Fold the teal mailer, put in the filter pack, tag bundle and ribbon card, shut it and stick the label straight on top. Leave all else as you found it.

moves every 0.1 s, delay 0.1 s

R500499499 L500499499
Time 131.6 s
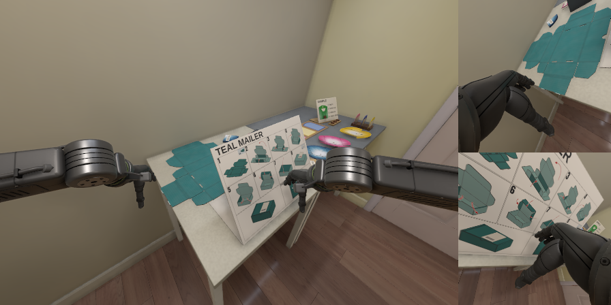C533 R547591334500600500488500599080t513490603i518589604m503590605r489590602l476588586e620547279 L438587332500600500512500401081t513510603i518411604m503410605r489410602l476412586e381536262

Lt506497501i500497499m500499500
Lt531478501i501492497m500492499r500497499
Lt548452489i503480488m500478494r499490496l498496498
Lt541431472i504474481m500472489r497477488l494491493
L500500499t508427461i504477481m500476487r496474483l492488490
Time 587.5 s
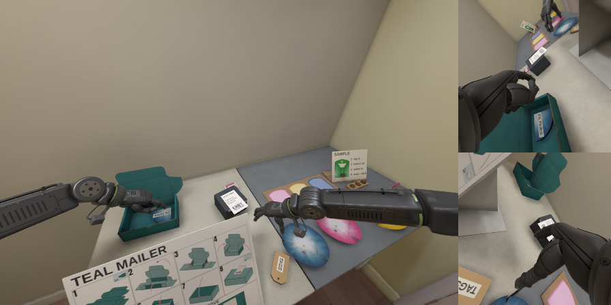C533 R535634336500600500415500552080t513489603i520589604m505590605r492533556l482532551e613558290 L427621337506600504417507445000t527434579i524408602m505467554r492468549l482469546e376560259

hold
hold
hold
hold
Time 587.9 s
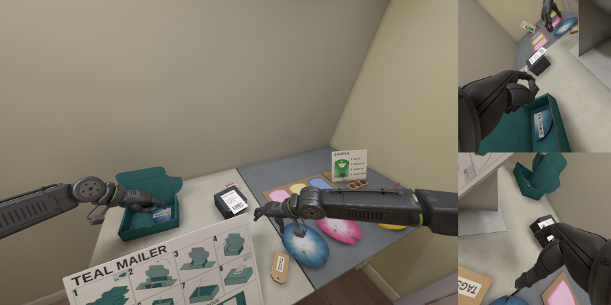C533 R535634336500600500415500552080t513489603i520589604m505590605r492533556l482532551e613558290 L427621337506600504417507445000t527434579i524408602m505467554r492468549l482469546e376560259

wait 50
R506507484500498500500t500506501i500496501m500498500
R512514468500495500500t500509502i500491502m500494501
R517520456500493500500i500492501m500494500e519515470
R518521452500492500500m500495500
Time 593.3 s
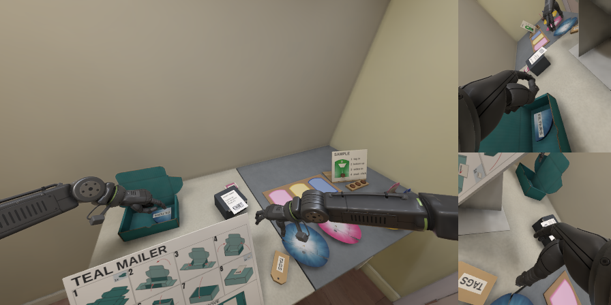C533 R537636332500600500414500550079t513494604i520585605m505588605r492533556l482532551e615559288 L427622337506600504417507445000t527434579i524408602m505467554r492468549l482469546e376560259

R518522452500492500500t500502500m500495500
R516521455500493501500t500505500i500499500m500498500r500500499l500500499
R511515469t500512501i500494501m500495500r500500498l500500498e510508477
R506508483t500499500i500501500m500499500r500501500l500500499
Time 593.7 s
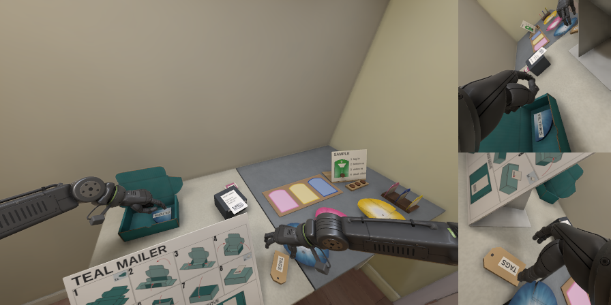C533 R543644317500600501409500542068t513499605i520580605m505581605r492533556l482532550e621564277 L427621337506600504417507445000t527434579i524408602m505467554r492468549l482469546e376560259

R502502495500499500500i500502500r500500501
Rr500500501l500500501
hold
hold
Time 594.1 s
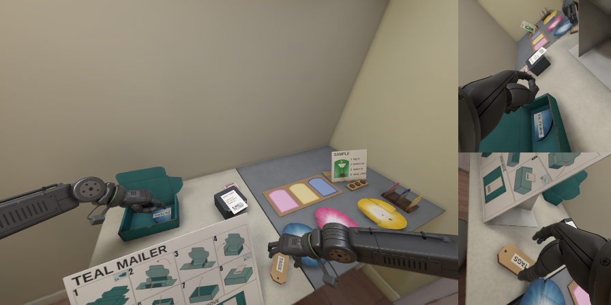C533 R544646313499600500408499540068t512499605i520580606m505580605r492534555l482532550e623565273 L427622338506600504417507445000t527434579i524408602m505467554r492468549l482469546e376560259

R500517499500501499500
R500532500500502499500
R499537499
R499530499
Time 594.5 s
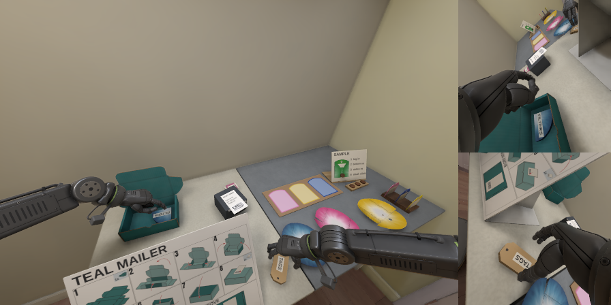C533 R544652313500600500409500541069t512499605i520580606m505580605r492534556l482532550e621568277 L427622338506600504417507445000t527434579i524408602m505467554r492468549l482469546e376560259

R500522499
R500518499
R500512499500500500500
hold
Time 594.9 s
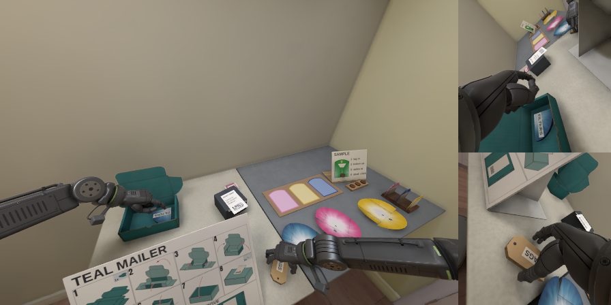C533 R544660313500600500409500542069t512499605i520580606m505580605r492534556l482532550e619571279 L427622337506600504417507445000t527434579i524408602m505467554r492468549l482469546e376560259

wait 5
R500499499
hold
hold
Rt500505500i500496500m500495500
